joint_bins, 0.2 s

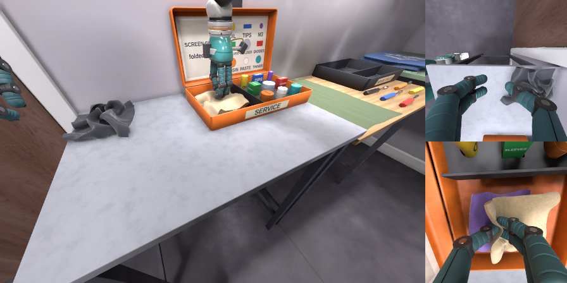R joints 99 44 -115 63 -62 60 28, 578 -240 41, 1 0 -100, -100 -2 -1, 0, tips 0 -3 146, 12 9 147, -12 10 147. L joints 109 53 -107 92 -71 66 53, 493 166 125, 0 0 -100, 100 -1 0, 30, tips 0 24 145, 12 -23 146, -12 -23 147. Torso joints 485. Base. Head -25 42. Camera 184 -35 228, 67 -31 -67, -42 -91 0

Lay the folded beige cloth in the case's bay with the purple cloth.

128 127 128 126 128 129 127 26 128 104 135 128 145 133 128 143 133 128 128 128 128 128 128 128 61 128 128 128 128 128 128 128 128 128 128 128 128 128 128 128
